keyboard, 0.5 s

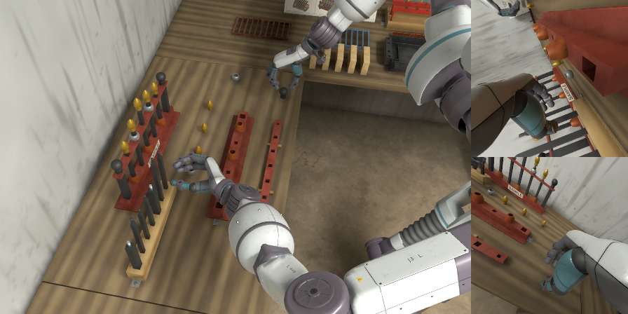R 176 1078 1228, 0 100 -1, -98 0 19, 34, tips 21 31 153, 33 85 155, 9 85 155. L -175 1062 800, -96 23 15, -14 4 -99, 34, tips 22 -31 153, 33 -84 155, 9 -85 155. Camera 1172, 0 77 63, 100 0 0

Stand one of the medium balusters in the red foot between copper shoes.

L> a5 s4 k1 e2 j2
